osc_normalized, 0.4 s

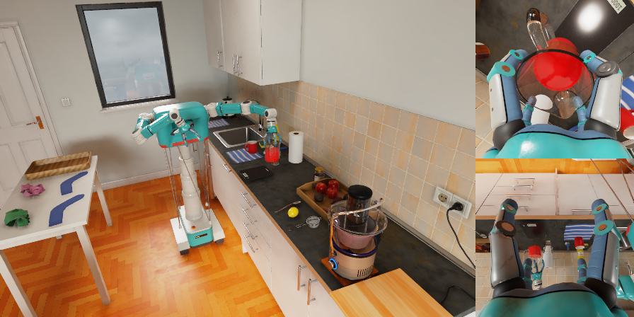R 434 -5 312, 0 43 -90, -70 65 31, 126, tips 0 -73 123, 72 0 123, 0 72 123, -72 0 123. L 598 545 226, 24 -7 -97, -10 -99 5, 101, tips 0 56 124, 57 0 124, 0 -58 123, -59 0 123. Base. Camera 2365 -355 1046, -85 30 -43, 36 93 -6

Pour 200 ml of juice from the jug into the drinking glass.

[0.000, 0.000, 0.000, 0.000, 0.000, 0.000, -1.00, 0.000, 0.000, 0.000, 0.000, 0.000, 0.000, 0.000, 0.000, 0.000, 0.000, 0.000, 0.000, -0.002, -0.001, 0.010, 0.000, 0.000, 0.000, -0.37, 0.000, 0.000, 0.000, 0.000, 0.000, 0.006, 0.000, 0.006, 0.000, 0.000, 0.000, 0.000, 0.000, 0.000, 0.000]
